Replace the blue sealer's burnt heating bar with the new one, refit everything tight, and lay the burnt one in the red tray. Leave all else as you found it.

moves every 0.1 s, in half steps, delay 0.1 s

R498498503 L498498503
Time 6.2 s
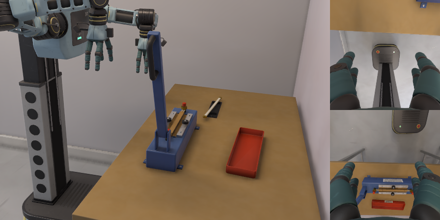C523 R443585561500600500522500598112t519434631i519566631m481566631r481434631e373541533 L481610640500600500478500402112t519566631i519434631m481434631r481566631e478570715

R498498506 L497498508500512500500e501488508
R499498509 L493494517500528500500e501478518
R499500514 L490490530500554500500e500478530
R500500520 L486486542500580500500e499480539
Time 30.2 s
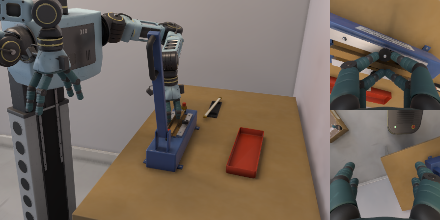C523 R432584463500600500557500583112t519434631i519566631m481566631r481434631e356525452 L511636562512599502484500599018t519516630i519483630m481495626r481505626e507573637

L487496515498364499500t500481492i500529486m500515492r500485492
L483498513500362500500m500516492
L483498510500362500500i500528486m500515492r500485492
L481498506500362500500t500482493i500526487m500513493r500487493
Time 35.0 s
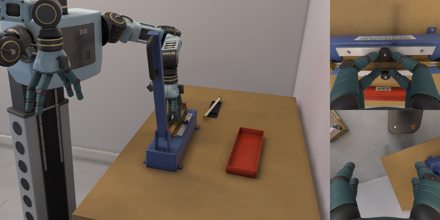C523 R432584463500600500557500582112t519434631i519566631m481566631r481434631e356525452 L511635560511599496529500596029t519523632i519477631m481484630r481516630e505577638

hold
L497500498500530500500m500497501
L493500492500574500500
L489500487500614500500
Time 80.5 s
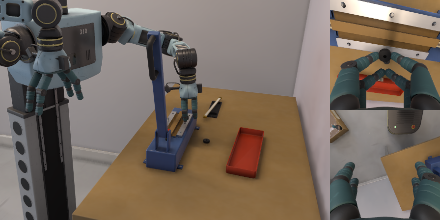C523 R432584463500600500557500582112t519434631i519566631m481566631r481434631e356525452 L527633556512599499510500600019t518517631i519482631m481494627r481507627e507582632

L499480502t500489496i499517493
L500478500500504500500t500490496i499517493r500496498
L509474504500526500500t500490497i499515494m500503499r500497499
L521470508501552498500i499515494
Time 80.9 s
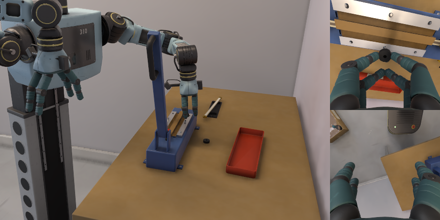C523 R432584463500600500557500582112t519434631i519566631m481566631r481434631e356525452 L527629556512599498510500599018t518517631i519482631m481494627r481507627e507581632

L537470517501584498500i498516494
L549474524500608500500i498515495
L559486531500622500500t500491497i498514495m500502499r500498499
L560500537500628500500t500492497i498513495m500501499r500499499
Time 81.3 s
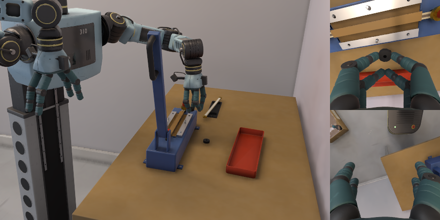C523 R432584463500600500557500582112t519434631i519566631m481566631r481434631e356525452 L533625559510599494551500586019t518517631i519482631m481494627r481507627e507578635

L554518537498630499500i498513496m500500499r500500499
L548536535498628499500i498512496m500499500r500501500
L540558534500618497500i498514495m500502500r500498500
L530576530500602497500t501490496i498517493m500504498r500495498
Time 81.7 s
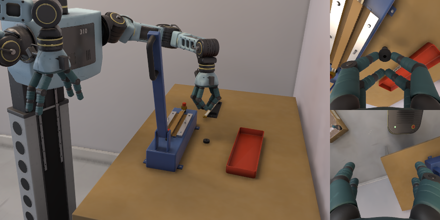C523 R432584463500600500557500582112t519434631i519566631m481566631r481434631e356525452 L543627565502599488597501525019t518517631i519482631m481493627r481508627e505575639

L519598521500572497500i498518493m500505498
L511612513501542498500t500490497i498517493
L502606507501518498500i498517493
L499588502i498518493
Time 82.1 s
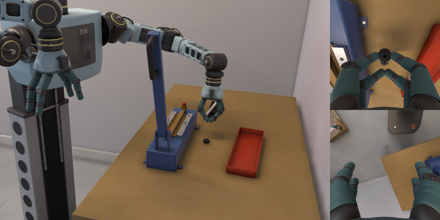C523 R432584463500600500557500582112t519434631i519566631m481566631r481434631e356525452 L547643569496599488597501477019t519517631i519482631m481494627r481506627e505579637

L497560500i498517493
L496536499i498516494r500497499
Lt500490497i498516494m500503499
L497504500t500491497i498515494r500498499
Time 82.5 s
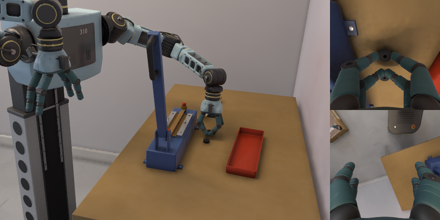C523 R432584463500600500557500582112t519434631i519566631m481566631r481434631e356525452 L547655569496599488597501474019t518517631i519482631m481494627r481506627e504584635

Li498515494m500502499
Li498514495r500499499
Li498514495m500501499
Lt500494498i498510497m500501500r500499500
Lt500498499i499504499r500499500
Lt500501500i500499500m500499500r500501500
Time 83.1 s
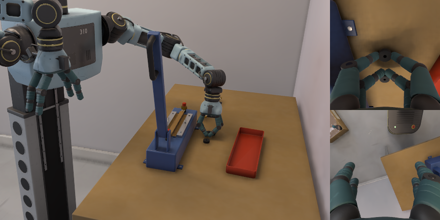C523 R432584463500600500557500582112t519434631i519566631m481566631r481434631e356525452 L547656569497599488597500474019t518517631i519482631m481493627r481507627e504584635

Lt500503500i500497500m500497500r500503500
Lt500505500i500495500m500495500r500505500
Lt500507500i500493500m500488502r500512502
Lt500504500i500496500m500487503r500512503
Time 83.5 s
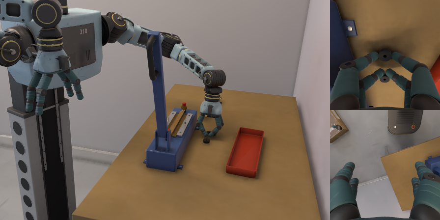C523 R432584463500600500557500582112t519434631i519566631m481566631r481434631e356525452 L547656569497599488597500474026t518521631i519479631m481491628r481510627e504584635

Lm500489503r500510503
Lm500493502r500507502
Lm500496501
hold
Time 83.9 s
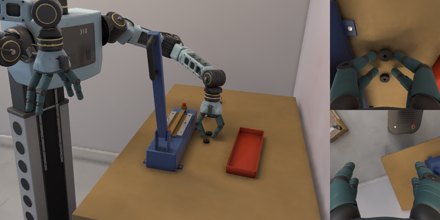C523 R432584463500600500557500582112t519434631i519566631m481566631r481434631e356525452 L547656569497599488597500474034t518525631i519475631m481478631r481522631e504584635

hold
L499494502m500499500
L499472502
L497442500
L497406500
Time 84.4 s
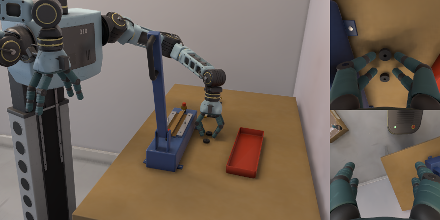C523 R432584463500600500557500582112t519434631i519566631m481566631r481434631e356525452 L547656569497599488597500474034t518525631i519475631m481476631r481524631e504583636

L497384500
L497386500
L499404502
L500440500
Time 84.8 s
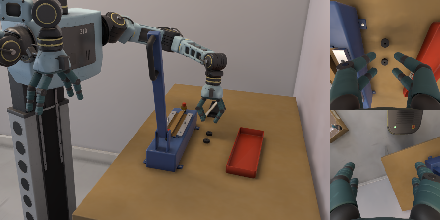C523 R432584463500600500557500582112t519434631i519566631m481566631r481434631e356525452 L547637569497599488597500474034t518525631i519475631m481476631r481524631e505578638

hold
hold
hold
L497498500
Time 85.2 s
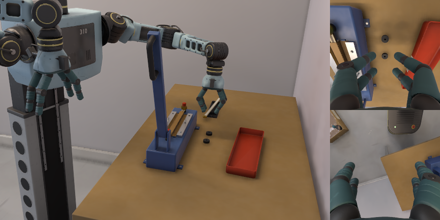C523 R432584463500600500557500582112t519434631i519566631m481566631r481434631e356525452 L547630569497599488597500474034t518525631i519475631m481476631r481524631e505576638

Lr500501500
Lt500506502i500494502m500494502r500507502
Lt500519503i500481503m500480503r500520503
Lt500532502i500468502m500467502r500533502
Lt500532498i500466498m500465498r500535498
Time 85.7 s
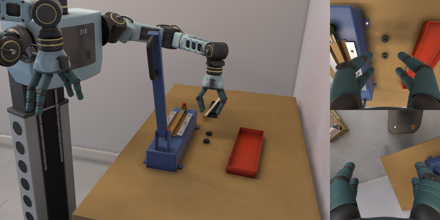C523 R432584463500600500557500583112t519434631i519566631m481566631r481434631e356525452 L547630569497599488597500474057t518537634i519464634m481465634r481535634e505576638

Lt500522497i500475497m500475497
Lt500511497
Li500494498
hold
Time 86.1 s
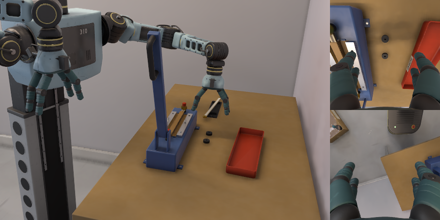C523 R432584463500600500557500582112t519434631i519566631m481566631r481434631e356525452 L547630569497599488597500474112t518565631i519435632m481435632r481564631e505576638

L494498501t500494500i500505500m500505500r500494500
L469498495501500498500t500488500i500512500m500512500r500488500e498492506
L438498490504500498500t500488500r500488500e494486515
L401500482507500498500t500489499i500510499m500510499r500489499e492492514
L375500478511500498500t500489499i500510499m500510499r500489499e493496512
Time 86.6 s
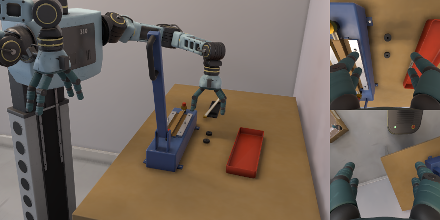C523 R432584463500600500557500582112t519434631i519566631m481566631r481434631e356525452 L543630568497599489597500474095t518555631i519444632m481444632r481555631e505575640

L359504476511500498500t500488493i500511497m500510498r500489494e496508502
L359510476511502498500t500486487i500512491m500511492r500487488e501514491
L375528478510502500500t500484483i500516485m500514486r500483483e505524484
L397544482510500500500t500487486i500515484m500516483r500486485
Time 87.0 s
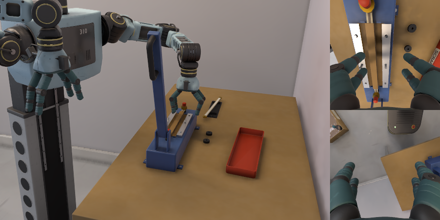C523 R432584463500600500557500582112t519434631i519566631m481566631r481434631e356525452 L521630564500600495597499474066t518539625i519457628m481456629r481541626e504575641

L432550488t500491491i500512487m500513486r500490489
L462544494t500492495i500509491m500509490r500491493
L484526498t500491498i500508495m500508494r500492496
Lt500492499i500509497m500509497r500490498
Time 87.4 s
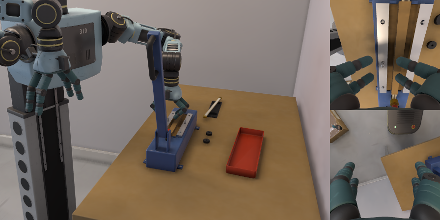C523 R432584463500600500557500583112t519434631i519566631m481566631r481434631e356525452 L507638561500600500597500474035t519524610i519473612m481473612r481526611e504580638

Li500509499m500509499r500494500
Li500506499m500506499r500495500
Li500502499m500502499r500498499
L499500502i500501500
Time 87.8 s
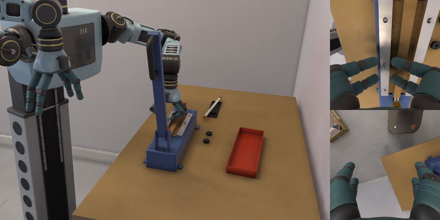C523 R432584463500600500557500583112t519434631i519566631m481566631r481434631e356525452 L506640561500600500597500474018t519517609i519483609m481482609r481518609e504581638

L499504502i500501500m500501500r500499500
L498510503
L497512500
L497514500
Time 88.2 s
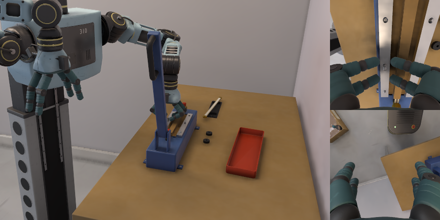C523 R432584463500600500557500582112t519434631i519566631m481566631r481434631e356525452 L506641561500600500597500474017t519517609i519484609m481483609r481516609e504581638

L499514502
L499514502
hold
hold
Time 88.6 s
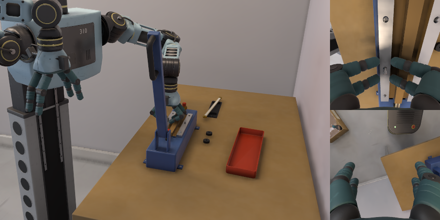C523 R432584463500600500557500582112t519434631i519566631m481566631r481434631e356525452 L506643561500600500597500474016t519516609i519484609m481483609r481516609e504581638

L499502502
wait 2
Lt500495500i500505500m500505500r500495500
hold
Li500505500m500505500r500495500
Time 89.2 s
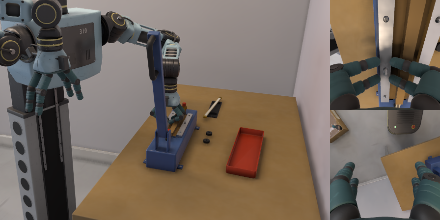C523 R432584463500600500557500582112t519434631i519566631m481566631r481434631e356525452 L506644561500600500597500474012t519514609i519486609m481486609r481514609e504582638

Lt500501500i500501499m500500499r500499499
Lt500499499i500503498m500502498r500497498
Lt500497497i500505496m500504496r500495496
Lm500505497
Li500506496r500494496
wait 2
L499498502
L499492502
L499484502
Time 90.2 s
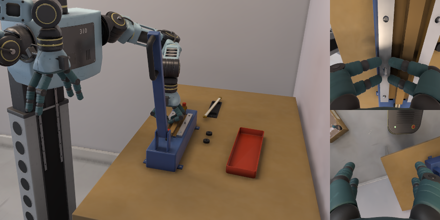C523 R432584463500600500557500582112t519434631i519566631m481566631r481434631e356525452 L506643561500600500597500474009t519513608i519487609m481487608r481513609e504582638

L497472500
L497462500
L497454500
L500450507
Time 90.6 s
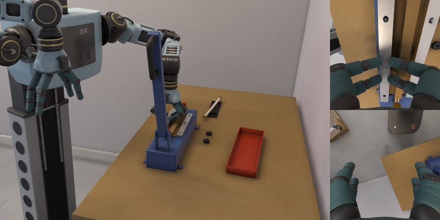C523 R432584463500600500557500582112t519434631i519566631m481566631r481434631e356525452 L506640561500600500597500474009t519513608i519487609m481487609r481513609e504580638

L501452526
L501458550
L501468583
L505480608
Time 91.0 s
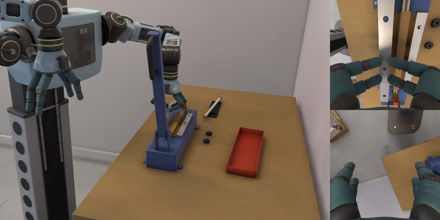C523 R432584463500600500557500582112t519434631i519566631m481566631r481434631e356525452 L507631565500600500597500474009t519513608i519487609m481487609r481512609e503576642

L519488623
L528494627
L529496633e399396560
L521498637
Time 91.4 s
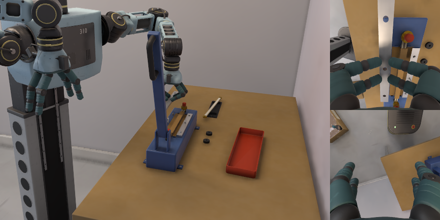C523 R432584463500600500557500583112t519434631i519566631m481566631r481434631e356525452 L509629585500600499597500474009t519513608i519487609m481487609r481512609e490558657

L509500640
L496506638501500498500m500506496
L484522627
L480542612
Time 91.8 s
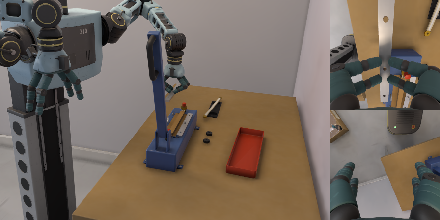C523 R432584463500600500557500582112t519434631i519566631m481566631r481434631e356525452 L512629609500600499597500474009t519513608i519487609m481487609r481513609e470541664

L485570588
L492592566
L496608539e550538499
L496610519e560550499
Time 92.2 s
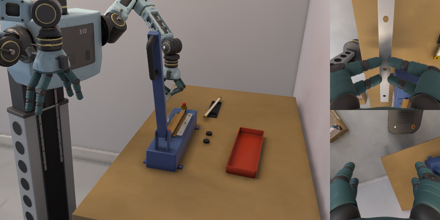C523 R432584463500600500557500582112t519434631i519566631m481566631r481434631e356525452 L509640626500600499597499474009t519513608i519487609m481487609r481513609e464536664

L496594505e553554499
L497570500
L498544499
L498524499
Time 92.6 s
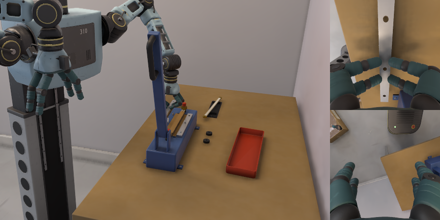C523 R432584463500600500557500583112t519434631i519566631m481566631r481434631e356525452 L509658628500600499597500474009t519513608i519487609m481487609r481513609e473545664

L497510498
hold
hold
hold
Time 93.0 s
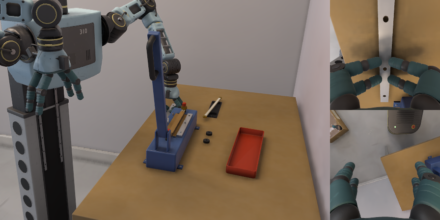C523 R432584463500600500557500582112t519434631i519566631m481566631r481434631e356525452 L509661628500600500597500474009t519513608i519487609m481487608r481513609e475547664

hold
hold
L500500497
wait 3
Lt500497499i500505497m500505496r500495497
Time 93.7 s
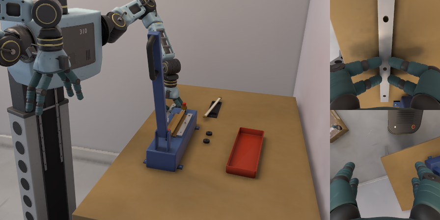C523 R432584463500600500557500582112t519434631i519566631m481566631r481434631e356525452 L509661628500600500597500474009t519513608i519487608m481487608r481513609e476547664

Lt500499500i500502499m500502499r500498499
Lt500501500i500499500m500499500r500501500
Lt500503500i500497500m500497500r500503500
hold
Lm500498500
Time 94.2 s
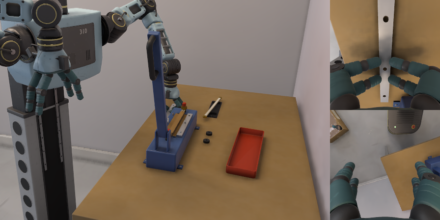C523 R432584463500600500557500582112t519434631i519566631m481566631r481434631e356525452 L509661628500600500597500474012t519515609i519486609m481486608r481514609e476547664

hold
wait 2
L499488502
L499476502
L497450500
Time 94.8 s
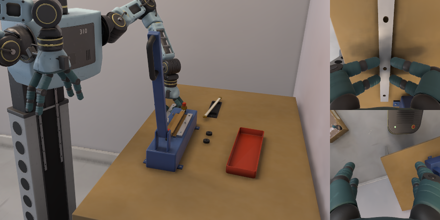C523 R432584463500600500557500582112t519434631i519566631m481566631r481434631e356525452 L509660628500600500597500474015t519516609i519484609m481484608r481516609e476547664

L496424499
L500398490
L502384477
L507388450
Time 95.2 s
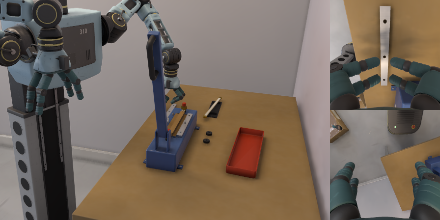C523 R432584463500600500557500582112t519434631i519566631m481566631r481434631e357525452 L509646627501600500597499474015t519516609i519484609m481484608r481516609e469540664

L511406421
L518434394
L523462373e583564491
L526484363e610592479
